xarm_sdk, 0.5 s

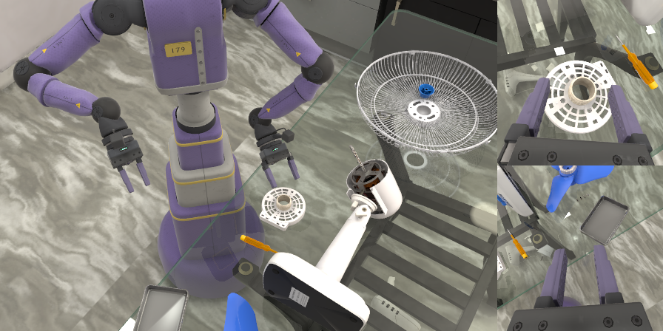R 389 -160 290, 77 26 -58, 32 -95 0, 28. L 294 206 92, 84 22 -50, 30 -95 10, 60. Camera 1139 -38 1259, -61 11 -78, 18 98 -1
right.set_servo_cartesian([388.8, -159.8, 290.3, 179.8, -54.6, 18.7])
right.set_gripper_position(344)
left.set_servo_cartesian([294.5, 206.2, 92.2, 169.2, -59.5, 27.0])
left.set_gripper_position(756)

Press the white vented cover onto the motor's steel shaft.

right.set_servo_cartesian([388.9, -160.0, 290.2, 179.8, -54.6, 18.7])
left.set_servo_cartesian([297.0, 193.8, 72.0, 179.4, -59.9, 12.1])
